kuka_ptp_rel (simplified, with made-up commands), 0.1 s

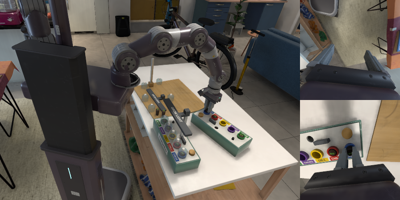R joints 61 64 10 74 0 33 -19, 297 -609 95, 0 0 -100, 66 75 0, 17. L joints 45 21 18 99 0 42 -45, 338 462 295, 0 0 -100, 0 100 0, 94. Torso joints 837. Base. Camera -691 -436 803, 80 14 -58, 22 -97 6

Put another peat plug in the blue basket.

R: PTP_REL {A1 0.01, A2 0.23, A3 -0.02, A4 -0.21, A5 0.00, A6 0.01, A7 -0.01}
R: GRIP(17.3)
